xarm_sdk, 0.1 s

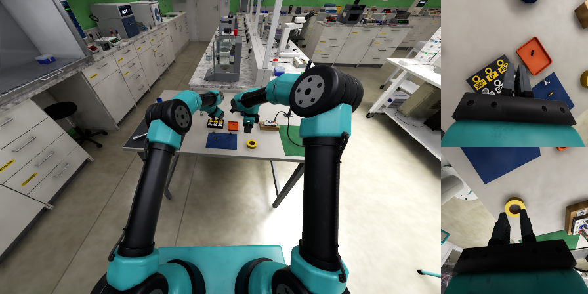R 684 -167 956, -1 -1 -100, 95 -32 -1, 22. L 855 -18 925, 40 -50 -77, -76 -65 3, 6. Camera 49 -1 1500, 68 -1 -74, -2 -100 0
right.set_servo_cartesian([684.2, -167.2, 956.2, -179.6, 0.7, 71.5])
right.set_gripper_position(194)
left.set_servo_cartesian([854.7, -17.9, 925.1, 177.7, -39.8, -47.6])
left.set_gripper_position(55)

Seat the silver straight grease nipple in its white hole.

right.set_servo_cartesian([685.2, -168.0, 956.2, -179.9, 1.7, 72.0])
left.set_servo_cartesian([860.4, -18.1, 906.1, 180.8, -40.1, -50.2])
left.set_gripper_position(0)
